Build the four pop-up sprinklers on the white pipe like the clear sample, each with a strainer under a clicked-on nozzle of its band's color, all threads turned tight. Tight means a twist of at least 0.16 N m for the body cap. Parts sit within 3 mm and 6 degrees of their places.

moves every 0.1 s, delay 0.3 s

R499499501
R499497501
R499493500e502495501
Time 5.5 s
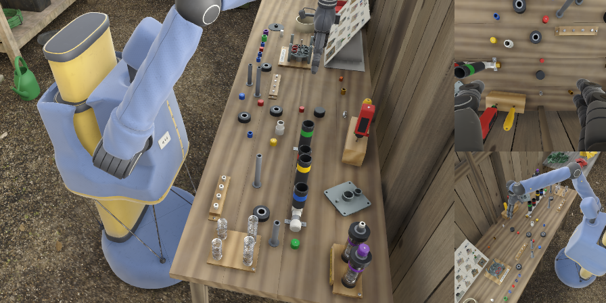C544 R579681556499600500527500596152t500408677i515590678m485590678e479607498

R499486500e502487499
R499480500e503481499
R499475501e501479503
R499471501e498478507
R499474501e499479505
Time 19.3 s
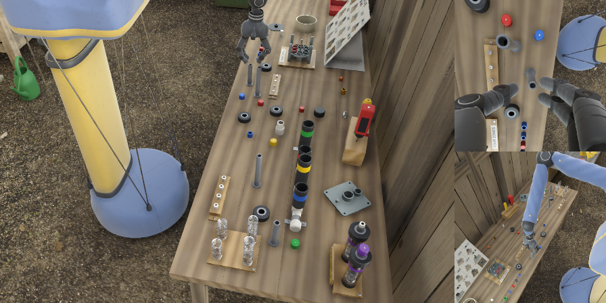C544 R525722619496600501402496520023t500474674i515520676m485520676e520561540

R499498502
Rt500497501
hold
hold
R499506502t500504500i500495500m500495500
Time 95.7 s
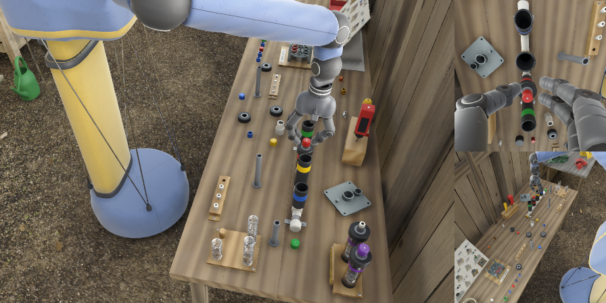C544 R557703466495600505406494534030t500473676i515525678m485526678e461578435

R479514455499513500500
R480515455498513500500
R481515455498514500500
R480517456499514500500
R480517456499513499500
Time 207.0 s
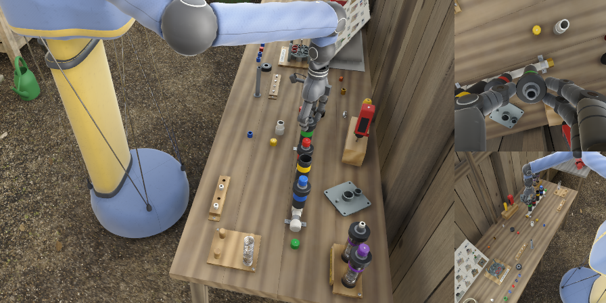C544 R567710501500600500562500578045t500466677i515534678m485533678e477597447

R498499504501549500500e501510502
R498499504501548500500e501509502
R498499504501549500500e501510502
R499499504501549500500e501510502
R499499504500544500500
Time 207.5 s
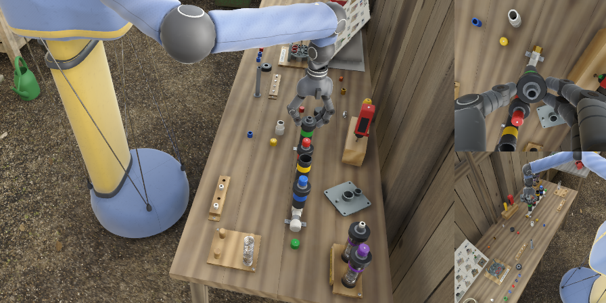C544 R566710502500600500600500491045t500467676i515534678m485533678e476602447

R499499503500526500500
R500499503500509500500
hold
hold
R499498501500500500500
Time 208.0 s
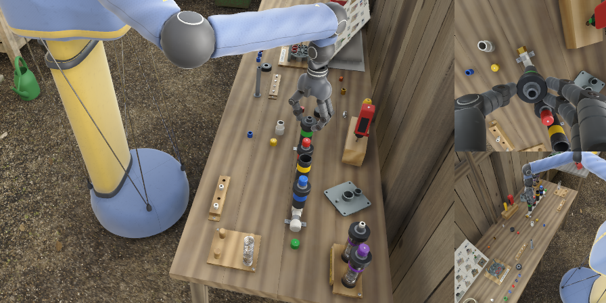C544 R566711502500600500577500436045t500467676i515535678m485533678e476605448

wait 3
R500499502500498500500t500508498i500491499m500493499
R500499503500496499500t500503499i500497499m500498499e502495501
R500499503500491499500t500499500i500501500m500501500e501493500
R499499502500486500500t500498500i500502500m500502500
R499498502500480500500t500497500i500503500m500503500
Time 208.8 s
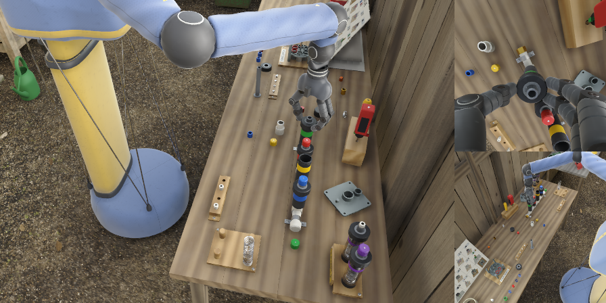C544 R566711502499600500577500436045t500467676i515535678m485533678e476605448

R500498502500474500500t500497500i500503500m500503500
R499498501500464500500i500502500
R499498501500456500500m500502500e504492502
R498498501499452500500t500498500i500499500m500501500
R499498501499451500500
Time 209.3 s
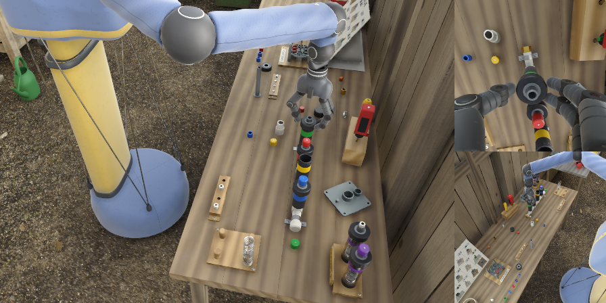C544 R567711502500600500595500468052t500463676i515538679m485537678e477602448

R499499501500452500500t500499500e503493502
R500499500500452500500
R500498500499451500500
R499498501499452500500e504489503
R499498502500452500500
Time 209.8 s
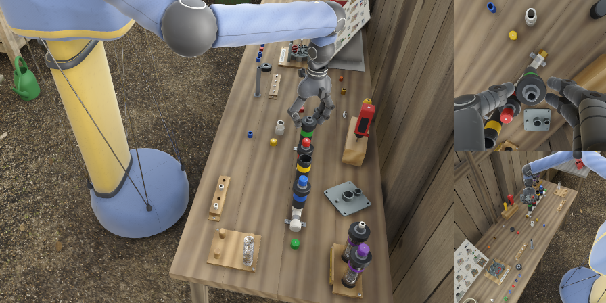C544 R566711502500600500584500554054t500461676i515538679m485538678e477596448

R499497501500451500500
R500498501499451500500
R500498501499451500500e505491504
R499499502500452500500
R499498502500451500500e504488503
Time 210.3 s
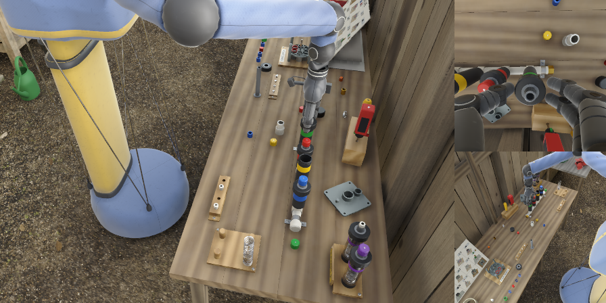C544 R566711502500600500509500600054t500461676i515538679m485538678e479591449

R499497501499450500500
R500498502499450499500
R499500502500450500500
R500498502500450500500e505488506
R499498501499449500500
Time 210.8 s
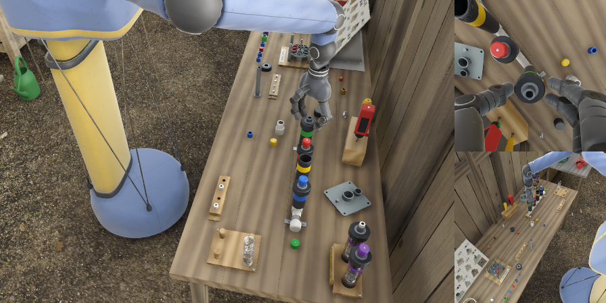C544 R567710502500600500433500574055t500461676i515538679m485538678e480584450

R499497502499449499500
R499497502500449500500
R498499502500449500500e505488506
R499499501499450500500
R499498501499450500500
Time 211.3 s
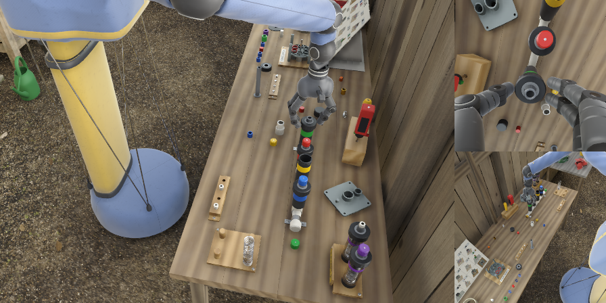C544 R567711502500600500402500481055t500461676i515538679m485538678e482577453

R499499502500449500500e505487508
R499497501500449500500
R498498501500449500500
R499498502500449500500
R499498502499451500500e507484512
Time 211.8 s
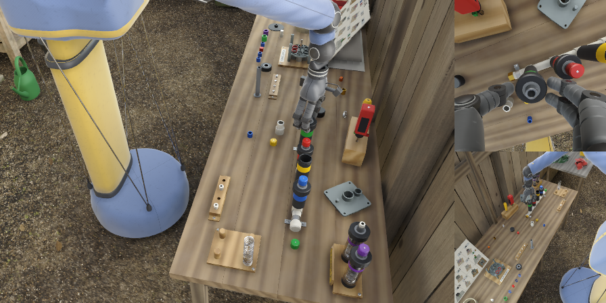C544 R567711502500600500458500409055t500461676i515538679m485538678e484568456

R499498501499467499500
R499498501500486499500
hold
R499498501
Rt500502500i500497499m500498500
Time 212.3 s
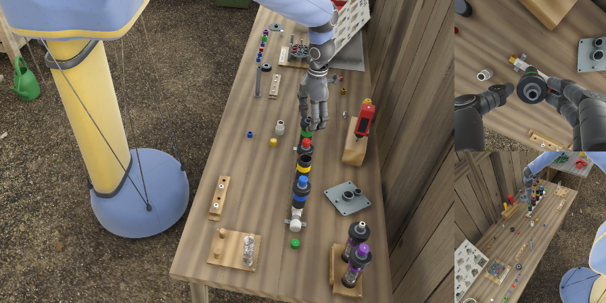C544 R567711502500600500532500405055t500461676i515538679m485538678e486561460

R499498502500501500500t500505500i500494499m500495500
R499498502500504500500e500514496
R499498501500516500500t500505500i500499500m500495500e497522491
R499499501500531500500t500505500i500501500m500501500
R498499501500542500500t500502500i500498500m500498500
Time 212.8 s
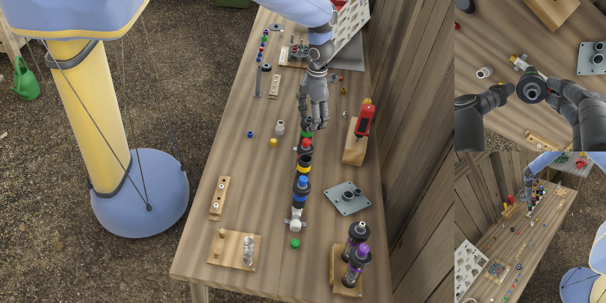C544 R566711502500600500533500406050t500464677i515536678m485536678e485563459

R499498501500548500500t500505499i500494499m500496499
R499499501501551500500t500509497i500491498m500492498
R500499501501551500500t500510497i500491498m500492498
R499499501500551500500t500511497i500490498m500492498
R499499501500551500500e499516497
